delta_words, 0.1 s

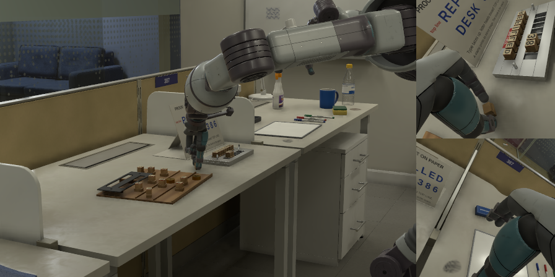R 331 268 2579, 0 100 0, -81 0 59, 119, tips 21 -14 152, 30 130 154, 6 130 155. L -40 530 2164, -1 100 0, 27 0 -96, 14, tips 22 -34 154, 23 -82 154, 9 -55 93. Base. Camera 555, 0 20 98, 100 0 0

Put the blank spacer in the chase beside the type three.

R right 0i500500500 L right 1 close 1t500498500i500501500m500500500 B500500500
